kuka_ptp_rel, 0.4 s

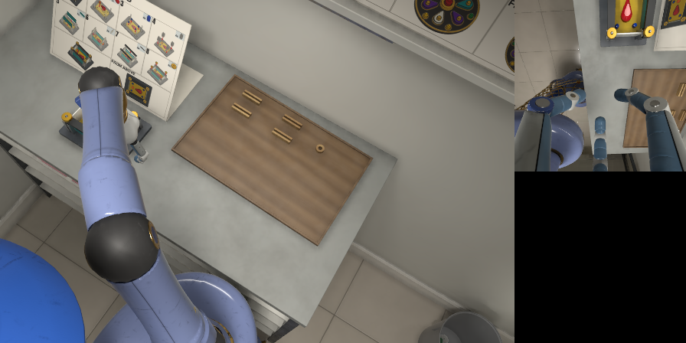R joints -77 20 -29 94 10 68 79, 322 375 1093, 1 1 -100, 85 -53 0, 49, tips 0 -33 146, 28 16 147, -29 17 147. Torso joints 562. Base. Camera 36 -65 2079, 38 16 -91, 53 -84 7

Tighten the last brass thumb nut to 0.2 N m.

PTP_REL {A1 -0.24, A2 -1.20, A3 -0.12, A4 0.90, A5 -0.55, A6 0.13, A7 0.17}
GRIP(50.0)
